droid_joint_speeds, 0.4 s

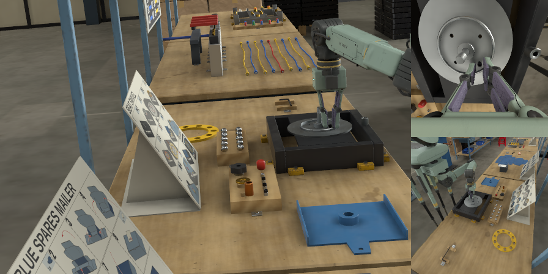R joints -72 98 68 140 68 97 18, 514 1 94, 0 0 -100, -100 -1 0, 15. Torso joints 618. Base. Camera 797 1758 614, 4 -96 -29, -100 -1 -9

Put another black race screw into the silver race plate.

[0.01, 0.03, -0.07, -0.03, -0.07, 0.03, 0.01, 0.86, 0.000, 0.000, 0.000, 0.000]
